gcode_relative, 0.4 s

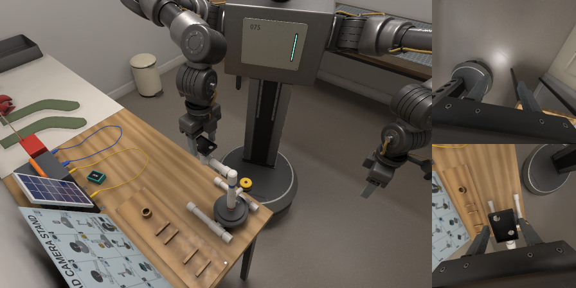R 556 -110 1053, 0 1 -100, -91 41 0, 62. L 480 374 944, 0 0 -100, 95 -31 0, 60. Base. Camera 1013 91 1587, -64 -23 -73, -31 95 -2

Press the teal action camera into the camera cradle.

T1 G91 G1 X-0.2 Y-0.9 Z10.0
